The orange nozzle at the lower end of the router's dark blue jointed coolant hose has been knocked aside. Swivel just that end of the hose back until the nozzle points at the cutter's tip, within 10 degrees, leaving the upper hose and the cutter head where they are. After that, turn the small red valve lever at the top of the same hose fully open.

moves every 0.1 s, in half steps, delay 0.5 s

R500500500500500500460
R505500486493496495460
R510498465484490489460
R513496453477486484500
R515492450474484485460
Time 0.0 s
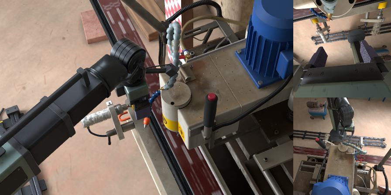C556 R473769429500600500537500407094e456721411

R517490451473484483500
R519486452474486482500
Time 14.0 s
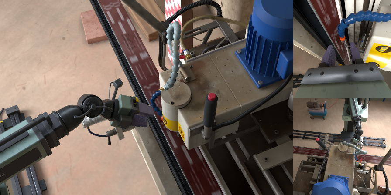C556 R478825451588547504546413516042e414802435

R500474500e500474500
R500464500e500464500
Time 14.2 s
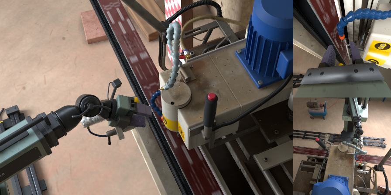C556 R477825450589546503545412516042e414802435

R500456500e500460500
R500448500e500456500
R500442500e497456501
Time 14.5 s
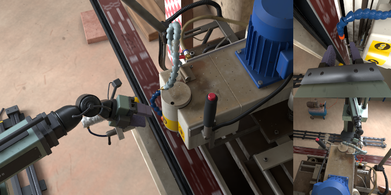C556 R477824450589546503545412516042e414802435

R500446500e497456501
R500448500e500456500
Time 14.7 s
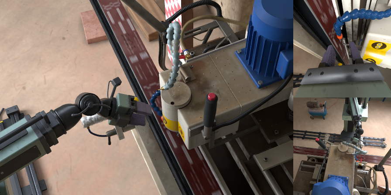C556 R477822450589546503545412516042e414799435

R502450501e500456500
R500448500e500456500
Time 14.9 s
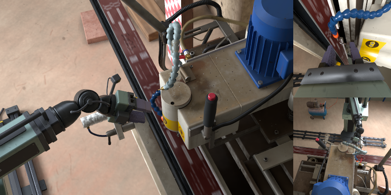C556 R477817450589546503545412516042e414794435

R500448500e500456500
R500450500e500456500
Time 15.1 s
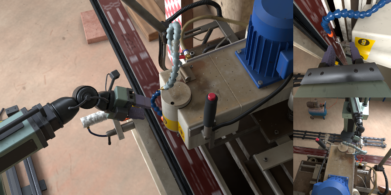C556 R477811450589545503544412516042e413789434

R500450500e500456500
R500450500e500456500
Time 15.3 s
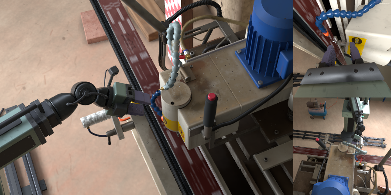C556 R477806450589545503544411516042e413784434

R500448500e500456500
R500450500e500456500
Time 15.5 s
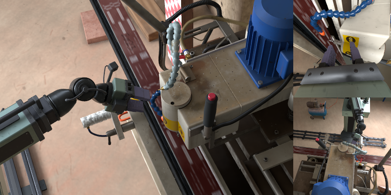C556 R477801450589545503544411516042e413779435

R500450500e500456500
R500452500e500456500
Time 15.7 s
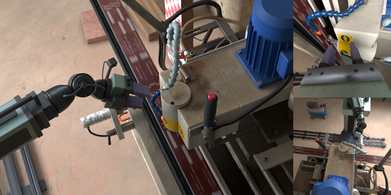C556 R477796450589545503544411516042e413774435

R500450500e500456500
R500450500e500456500
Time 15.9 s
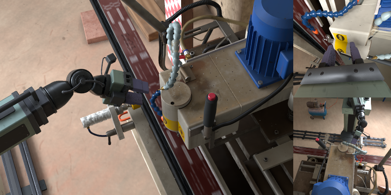C556 R477791450589545503544411516042e413769435

R500450500e500456500
R500456500e502456501
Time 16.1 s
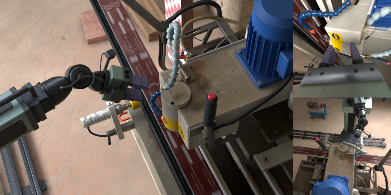C556 R477786450589545503544411516042e413764435

R500464500e504458501
R500476500e503472499
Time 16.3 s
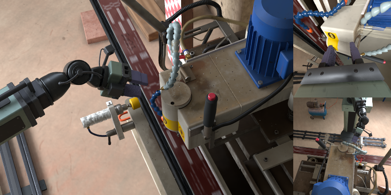C556 R477781450589545503544412516042e413759435

R500488500e502488501
hold
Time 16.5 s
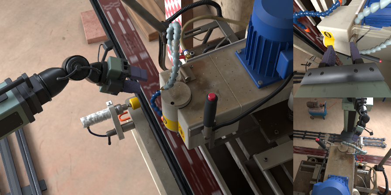C556 R477776450589545503544411516042e413754435

hold
R500502500502502501481
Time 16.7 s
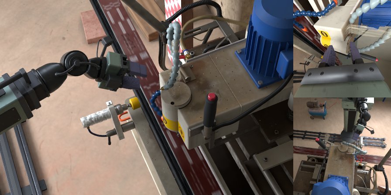C556 R477772450589545503544412516042e413749435

R498504499508514503500
R497508501511526505500
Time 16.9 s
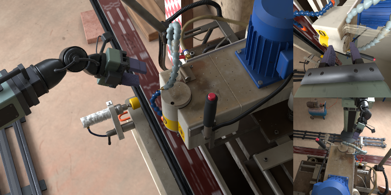C556 R477768450589546503545412516042e414746435

R495512504514530507500
R495514504516530509500
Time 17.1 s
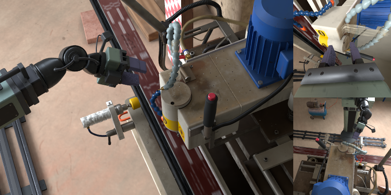C556 R477768450589546503545412516042e414745435

R493514503516532509500
R494514505514532507500
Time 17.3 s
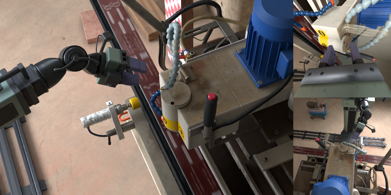C556 R477768450588547503546412515042e414746435

R495516507514530507500
R497516508516530509500
